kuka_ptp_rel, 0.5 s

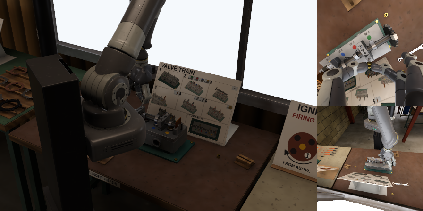R joints -23 41 33 115 -50 41 -13, 363 378 185, 0 0 -100, 8 100 0, 6, tips 0 -17 158, 30 95 176, 0 11 160, -30 95 176. Torso joints 931. Base. Camera -316 -1042 1078, 41 76 -51, 88 -47 0

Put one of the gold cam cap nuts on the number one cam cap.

PTP_REL {A1 -0.81, A2 1.28, A3 -1.17, A4 0.11, A5 -0.73, A6 -1.91, A7 1.53}
GRIP(0.0)
